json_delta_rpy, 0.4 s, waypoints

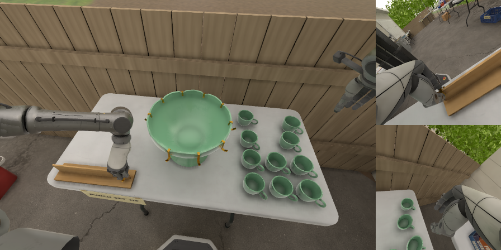R 583 -434 348, 2 1 -100, 63 -78 0, 34, tips 14 25 134, 25 76 136, 6 76 136, -11 77 131. L 389 303 78, -1 0 -100, 100 0 -1, 2, tips 16 -35 134, 17 -61 136, 6 -47 80, -11 -44 71. Base. Head 7 50. Camera 131 8 728, 63 8 -77, 12 -99 0

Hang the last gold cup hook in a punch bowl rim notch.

{"right": {"position": {"x": 0.2, "y": 0.1, "z": -0.1}, "thumb": {"thumb_x": 0.2, "thumb_y": -0.6, "thumb_z": 0.1}, "index": {"index_x": 0.0, "index_y": 0.1, "index_z": 0.0}, "middle": {"middle_x": -0.2, "middle_y": -0.4, "middle_z": 0.2}, "ring": {"ring_x": 0.0, "ring_y": 0.7, "ring_z": 0.0}}, "left": {"position": {"x": 0.2, "y": -0.6, "z": 2.2}, "grip": 0.00, "thumb": {"thumb_x": 1.0, "thumb_y": -12.7, "thumb_z": -4.1}, "index": {"index_x": 1.9, "index_y": 11.3, "index_z": -4.7}, "middle": {"middle_x": 0.0, "middle_y": -0.1, "middle_z": -4.1}, "ring": {"ring_x": 0.0, "ring_y": 0.0, "ring_z": -3.0}}}
